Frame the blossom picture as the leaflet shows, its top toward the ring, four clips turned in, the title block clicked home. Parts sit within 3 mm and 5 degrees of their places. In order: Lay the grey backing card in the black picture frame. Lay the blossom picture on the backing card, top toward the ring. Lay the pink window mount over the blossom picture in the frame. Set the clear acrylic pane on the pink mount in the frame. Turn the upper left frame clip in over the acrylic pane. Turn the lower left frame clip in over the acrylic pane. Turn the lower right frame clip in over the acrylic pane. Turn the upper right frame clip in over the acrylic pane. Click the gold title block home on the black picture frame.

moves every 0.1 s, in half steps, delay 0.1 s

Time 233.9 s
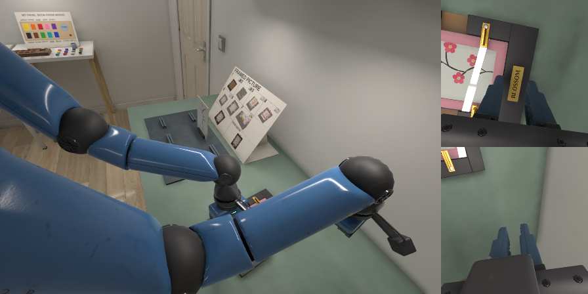C541 R585612311540591514575459552019e487575277 L516642320513597478415500447033e431566338

L528436523499502506500
L503440514
L473448508500498498500
L454466502501498494500
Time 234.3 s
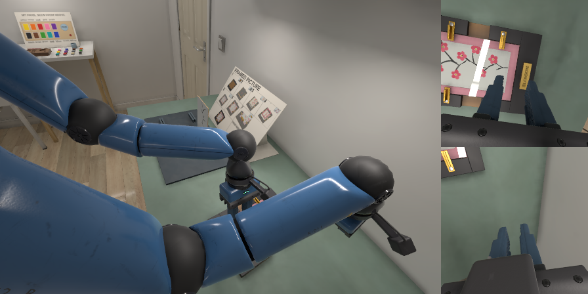C541 R585612312540591514575459552019e487575277 L521628324510597477414496449033e435563340

L452482496501498494500
L470494495
L490500497
hold
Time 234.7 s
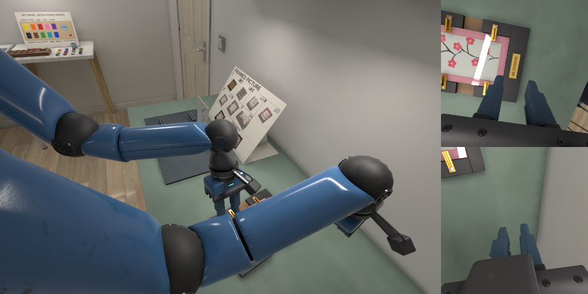C541 R584611312540591514575459552019e487575277 L512622324514596478415500447033e425571340

hold
hold
hold
L496498500
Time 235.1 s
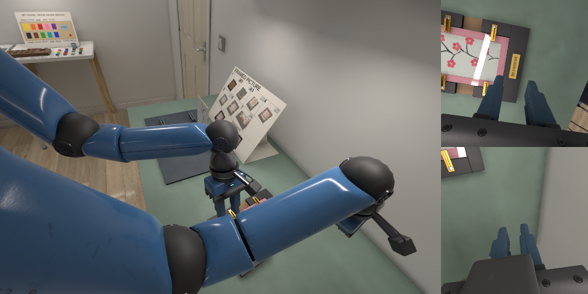C541 R585612312540591514575459552019e487575277 L513623324513597478415500447033e425571340

L496498500
hold
hold
hold
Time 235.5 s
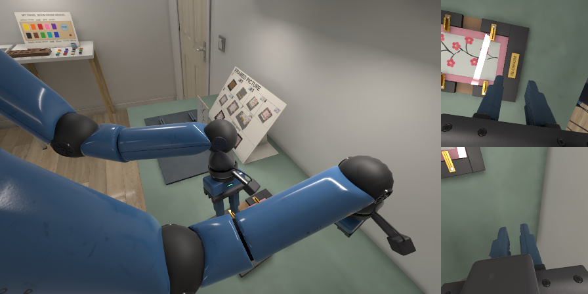C541 R585611312540591514575459552019e487575277 L512622324514597478415500447033e424571340

hold
hold
hold
hold
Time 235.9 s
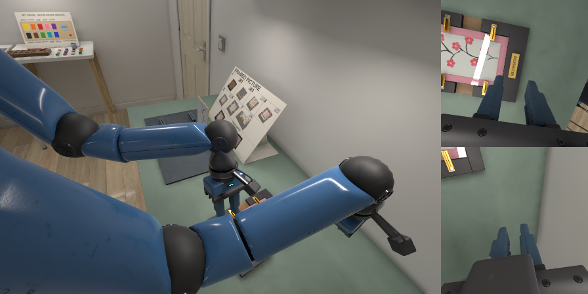C541 R585612312540591514575459552019e487575277 L512623324513597478415500447033e424571340

hold
hold
hold
hold
